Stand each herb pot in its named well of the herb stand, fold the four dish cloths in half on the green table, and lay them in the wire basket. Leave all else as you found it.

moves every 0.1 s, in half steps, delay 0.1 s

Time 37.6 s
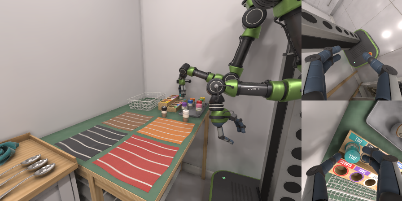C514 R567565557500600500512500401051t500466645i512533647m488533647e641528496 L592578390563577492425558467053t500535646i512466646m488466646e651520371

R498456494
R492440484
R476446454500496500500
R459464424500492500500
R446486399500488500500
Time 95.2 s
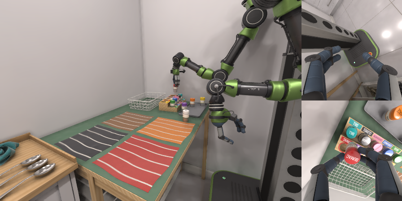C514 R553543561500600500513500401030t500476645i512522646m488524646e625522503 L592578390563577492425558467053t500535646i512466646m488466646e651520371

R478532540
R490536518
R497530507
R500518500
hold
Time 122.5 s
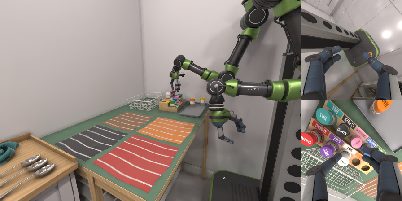C514 R550549535499600500531500405049t500467645i512533646m488533647e630526494 L592578390563577492425558467053t500535646i512466646m488466646e651520371

R613506457
R610508457499502498500
R608514458
R602520459
R578534470
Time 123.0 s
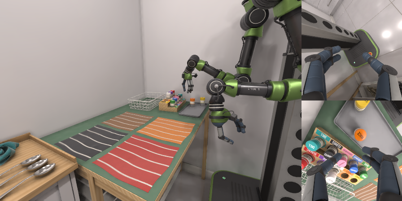C514 R573551526499600500530500405049t500467645i512533646m488533647e652531486 L592578390563577492425558467053t500535646i512466646m488466646e651520371

R551544480
R524544490
R510534496
R502520499
R500510500
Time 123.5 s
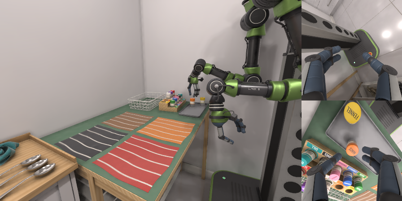C514 R582559522500600500530500405049t500467645i512533646m488533647e666531482 L592578390563577492425558467053t500535646i512466646m488466646e651520371

hold
hold
hold
R502506499
R502516499
R502528499
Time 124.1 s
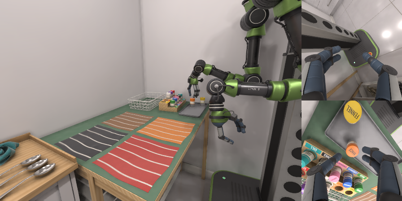C514 R582561522500600500530500405049t500467645i512533646m488533647e666531482 L592578390563577492425558467053t500535646i512466646m488466646e651520371

R500536500
R502536499
R502530499
R502518499
hold
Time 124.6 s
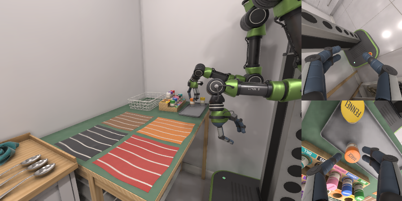C514 R582568522500600500530500405049t500467645i512533646m488533647e668530482 L592578390563577492425558467053t500535646i512466646m488466646e651520371

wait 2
Rt500504500i500496500m500496500
Rm500495500
Rt500504500i500495500m500495500
Rt500504500i500495500m500495500
Rt500504500i500495500m500495500
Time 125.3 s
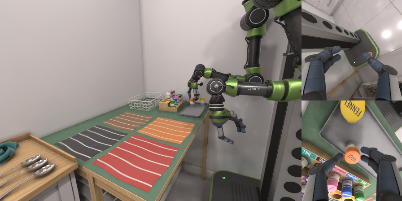C514 R582568522500600500530500405041t500470645i512529646m488528647e668530482 L592578390563577492425558467053t500535646i512466646m488466646e651520371

Rt500504500i500496500m500495500
Rt500504500i500496500m500495500
Rt500504500i500496500m500495500
Rt500499500i500496500m500500499
Rt500501500i500501500m500499499
Rt500505499i500498500m500496499
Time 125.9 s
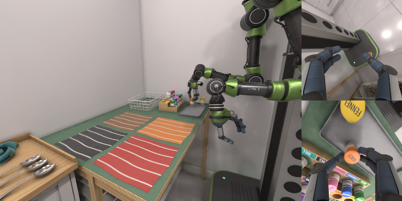C514 R582568522500600500530500405032t500474646i512523647m488524647e668530482 L592578390563577492425558467053t500535646i512466646m488466646e651520371

Rt500510498i500495499m500492499
Rt500512497i500492498m500490498
hold
Ri500491497m500489497
hold
hold
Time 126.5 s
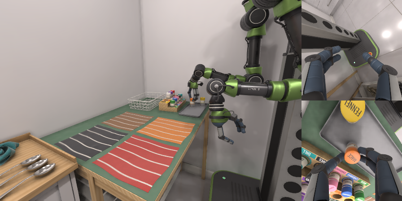C514 R582568522500600500530500405030t500476645i512522646m488523647e668530482 L592578390563577492425558467053t500535646i512466646m488466646e651520371

R502492499
R502480499
R500458500
R500438500
R500422500
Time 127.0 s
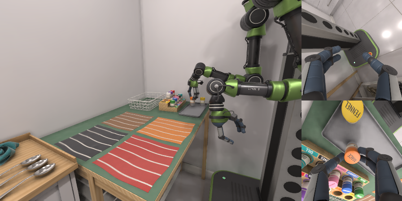C514 R582562522500600500530500405030t500476645i512522646m488523647e667531482 L592578390563577492425558467053t500535646i512466646m488466646e651520371

R500414500
R496410500
R484416501
R453438504
R422464507
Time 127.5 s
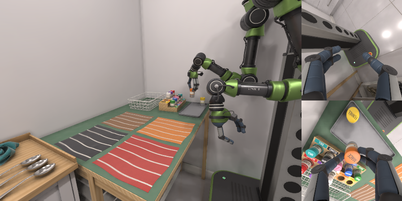C514 R580546522500600500530500405030t500476645i512522646m488523647e660531484 L592578390563577492425558467053t500535646i512466646m488466646e651520371

R397484508
R388494509
R383498510
R383498510
R383498510
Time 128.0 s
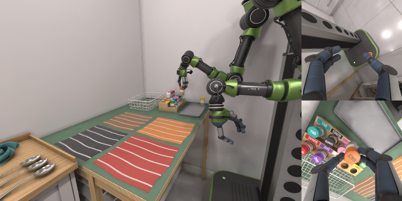C514 R558544524500600500530500405030t500476645i512522646m488523647e640529489 L591578390563577492425558467053t500535646i512466646m488466646e651520371

R385498509
R389498508
R397500508
R420512508
R447526505
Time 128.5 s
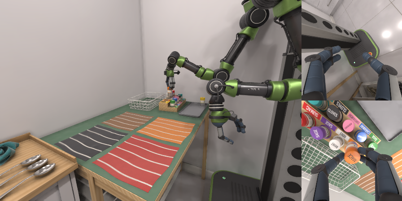C514 R535544526501600500530499405030t500476645i512522646m488523647e619522493 L591578390563577492425558467053t500535646i512466646m488466646e651520371

R473532503
R488528500
R499518498
hold
hold
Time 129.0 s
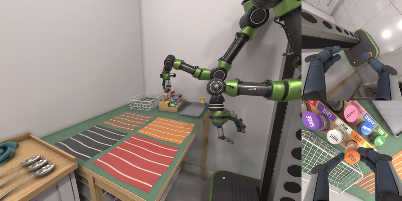C514 R529549527500600500530500405030t500476645i512522646m488523647e615519493 L592578390563577492425558467053t500535646i512466646m488466646e651520371

R503500501
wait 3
R503504501
R501512502
R501520502
R503524501
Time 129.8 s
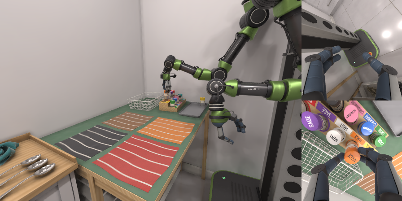C514 R529551527500600500530500405030t500476645i512522646m488523647e616520493 L592578390563577492425558467053t500535646i512466646m488466646e651520371

R503526501
R503526501
R503526501
R502522499
R502514499
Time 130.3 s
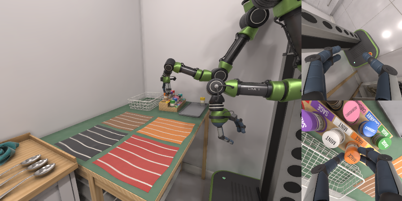C514 R529556527500600500530500405030t500476645i512522646m488523647e617520493 L592578390563577492425558467053t500535646i512466646m488466646e651520371

hold
hold
hold
Rt500508497i500494498m500492498
Rt500503499i500498499m500497499
Rt500499500i500501500m500501500
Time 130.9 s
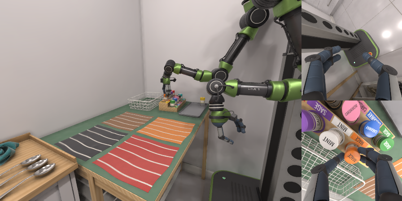C514 R529558527500600500530500405030t500476645i512522646m488523647e617521493 L592578390563577492425558467053t500535646i512466646m488466646e651520371

Rt500498500i500502500m500502500
Rt500497500i500503500m500503500
Rt500496500i500504500m500504500
Rt500495500i500506500m500505500
hold
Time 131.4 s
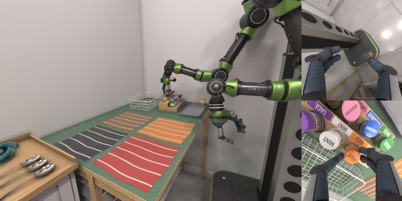C514 R529558527500600500530500405037t500472645i512526646m488527647e617521493 L592578390563577492425558467053t500535646i512466646m488466646e651520371

hold
hold
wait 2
R503490501t500498500i500503500m500503499
R503480501
R507460500t500498500m500502500
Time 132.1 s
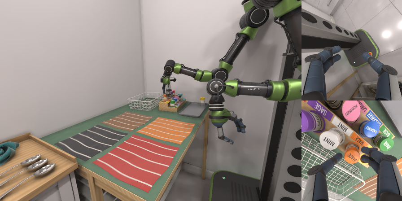C514 R529558527500600500530500405047t500468645i512531646m488531647e617521493 L592578390563577492425558467053t500535646i512466646m488466646e651520371

R513448499
R542452499
R573468499500504500500
R603486499500506500500
R618496499500506500500
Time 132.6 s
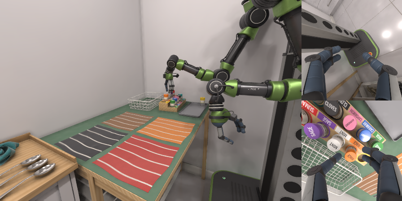C514 R537549527500600500530500404050t500466645i512533646m488533647e620522493 L591578390563577492425558467053t500535646i512466646m488466646e651520371

R625502499499506498500
R626502501501506497500
R626504501501508497500
R625504499502508499500
R627504498500506500500
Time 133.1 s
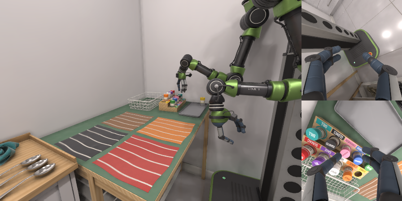C514 R562550527500600500525500403050t500466645i512533646m488533647e640529489 L592578390563577492425558467053t500535646i512466646m488466646e651520371

R627502498500506500500
R627502498499506498500
R625504499499508498500
R622510499499508498500
R615518498502508499500
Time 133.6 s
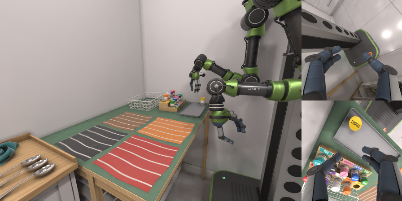C514 R589551527500600500520500402050t500466645i512533646m488533647e663531483 L592578390563577492425558467053t500535646i512466646m488466646e651520371

R592532499
R563544498
R532544499
R512536500
R503522501
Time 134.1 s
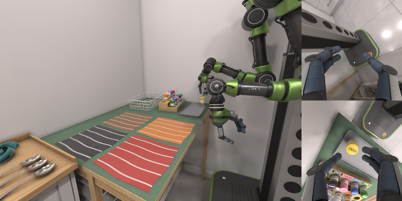C514 R604558527500600500517500401050t500466645i512533646m488533647e681528474 L592578390563577492425558467053t500535646i512466646m488466646e651520371

hold
hold
hold
R500506500
R500516500
R502530499
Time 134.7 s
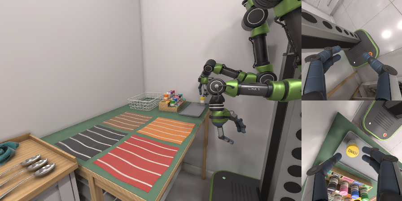C514 R604560527500600501517501401050t500466645i512533646m488533647e682527473 L592578390563577492425558467053t500535646i512466646m488466646e651520371

R503538501
R503536501
R503528501
R502518499
hold
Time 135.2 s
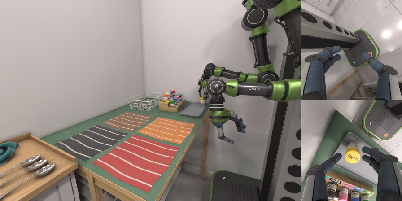C514 R605567527500600500517500401050t500466645i512533646m488533647e684527472 L592578390563577492425558467053t500535646i512466646m488466646e651520371

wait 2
Rt500504500i500496500m500496500
Rt500505500m500495500
Rt500505500i500495500m500495500
Rt500505500i500495500m500495500
Rt500505500i500495500m500495500
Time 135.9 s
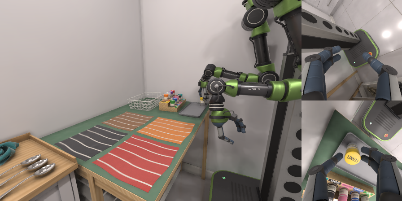C514 R605568527500600500517500401042t500470645i512530646m488529647e684527472 L592578390563577492425558467053t500535646i512466646m488466646e651520371

Rt500505500i500496500m500495500
Rt500505500i500496500m500495500
Rt500499500i500496500m500499500
Rt500499500i500496501
Ri500496500m500500499
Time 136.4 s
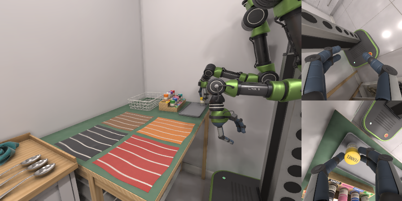C514 R605568527500600500517500401033t500474646i512522647m488525647e684527472 L592578390563577492425558467053t500535646i512466646m488466646e651520371

Ri500495500
Rt500502499i500499499m500497499
Rt500506498i500497499m500495499
Rt500510497i500495498m500493498
Rt500508498m500494499
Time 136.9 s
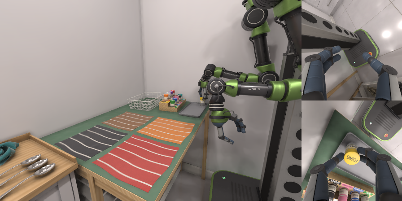C514 R605568527500600500517500401031t500474645i512521647m488524646e684527472 L592578390563577492425558467053t500535646i512466646m488466646e651520371

Ri500494498
Rm500493499
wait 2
R500490500
R500478500
R500458500
R500438500
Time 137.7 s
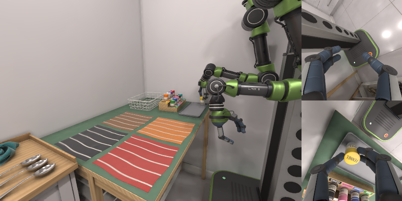C514 R605567527500600500517500401030t500475645i512521646m488524647e684527472 L592578390563577492425558467053t500535646i512466646m488466646e651520371

R500422500
R500414500
R494414499
R483418496t500509498i500493498m500492497
R454438491499498498500m500491497
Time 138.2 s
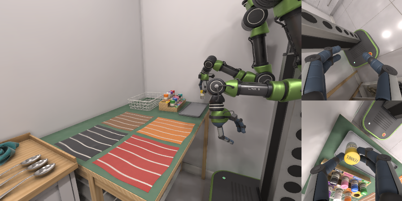C514 R604551527500600501517501401030t500475645i512521646m488524647e679528474 L592578390563577492425558467053t500535646i512466646m488466646e651520371

R423462487497496499500t500510497i500492498
R399484483497494499500
R388494481500494500500
R385498478500494500500t500507499i500495499m500494499
R383498479500494500500
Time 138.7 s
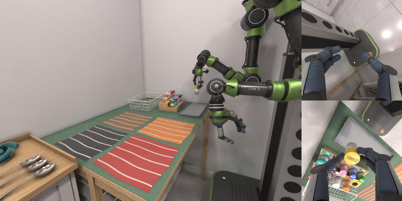C514 R589543525500600500520500402030t500475645i512520646m488524646e663531483 L592578390563577492425558467053t500535646i512466646m488466646e651520371

R386498480498494501500m500493498
R386498480499494503500
R385500478499494503500t500508498i500494498m500492498
R385500478501494502500t500509497i500493498m500491498
R384498481500494500500t500510497i500492498
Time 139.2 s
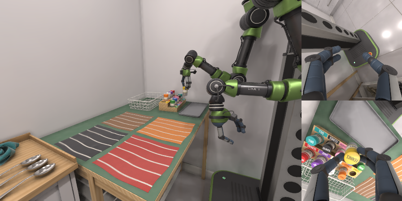C514 R564543520500600500524500403030t500475646i512521647m488524646e642529488 L592578390563577492425558467053t500535646i512466646m488466646e651520371

R386498480500494500500m500491497
R386498480499494503500
R387498479499494503500
R391498481
R399500483501496502500
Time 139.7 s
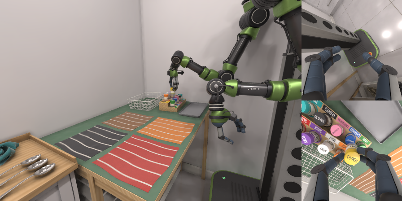C514 R540544516501600500528500404030t500475645i512520647m488524646e622523489 L591578390563577492425558467053t500535646i512466646m488466646e651520371

R422514485501496502500
R449526490
R474532493
R490528499
R500520500t500506498i500495498m500493498
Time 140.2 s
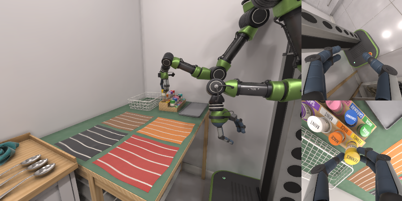C514 R523548513500600500531500405030t500475645i512520647m488524646e611517489 L591578390563577492425558467053t500535646i512466646m488466646e651520371

hold
hold
hold
hold
R503504501
R503512501
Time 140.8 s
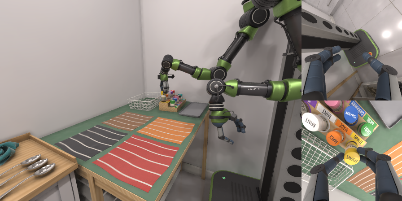C514 R523550513500600500531500405030t500475645i512520646m488523646e612518489 L592578390563577492425558467053t500535646i512466646m488466646e651520371

R503520501
R503524501
R503526501
R502526499
R502526499
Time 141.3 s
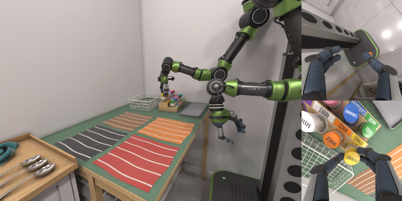C514 R523555513500600500531500405030t500475645i512520646m488523646e613519489 L592578390563577492425558467053t500535646i512466646m488466646e651520371

R502522499
hold
R503506501
hold
hold
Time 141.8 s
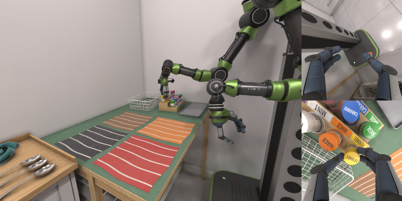C514 R523558513500600500531500405030t500475645i512520646m488523646e613519489 L592578390563577492425558467053t500535646i512466646m488466646e651520371

hold
Rt500505499i500497499m500495499
Rt500502500i500499500m500498500
Rt500499500i500501500m500501500
Rt500498500i500502500m500502500
Rt500497500i500503500m500503500
Rt500496500i500504500m500504500
Rt500496500i500508500m500504500
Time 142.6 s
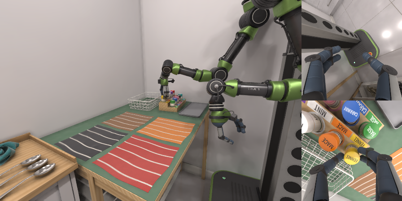C514 R523558513500600500531500405036t500472645i512523646m488526647e613519489 L592578390563577492425558467053t500535646i512466646m488466646e651520371

Rm500504500
hold
hold
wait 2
R502490499
R502480499
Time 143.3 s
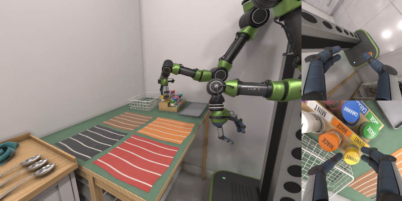C514 R524558513500600500531500405045t500468645i512530646m488531647e613519489 L592578390563577492425558467053t500535646i512466646m488466646e651520371

R502460499
R504446500500498500500
R511440495500494500500
R524448490500488500500
R539464480500478500500
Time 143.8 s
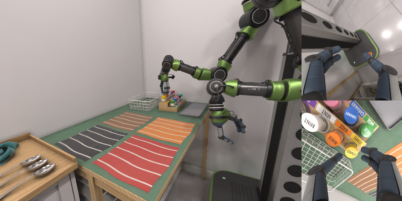C514 R524550513500600500532500405045t500468645i512530646m488531647e612518489 L591578390563577492425558467053t500535646i512466646m488466646e651520371

R552480474500470500500
R554492473500468500500
R549496476500472500500
R536498482500478500500
R525500487499486498500
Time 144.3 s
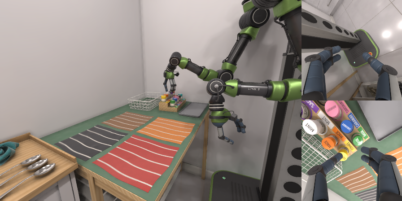C514 R534546508500600500551500414045t500468645i512530646m488531647e623524487 L592578390563577492425558467053t500535646i512466646m488466646e651520371

hold
hold
hold
hold
B500503500
B501513500
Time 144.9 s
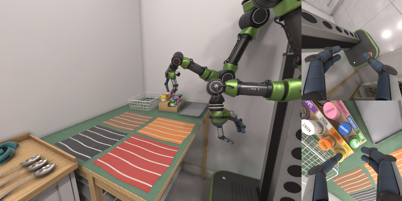C514 R536546507500600500554500416045t500468645i512530646m488531647e624524487 L591578390563577492425558467053t500535646i512466646m488466646e651520371

B502528500
B502542500
B503552500
L497502492502500499500 B503558500
B503560500
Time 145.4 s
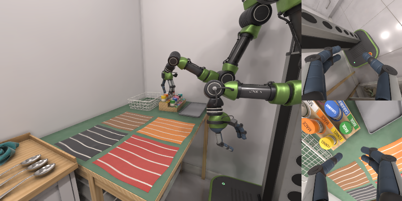C514 R526546491500600500554500416045t500468645i512530646m488531647e616524473 L582578374563577492425558467053t500535646i512466646m488466646e643520358

B503557500
B503550500
B502539500
B501525501
B500511501
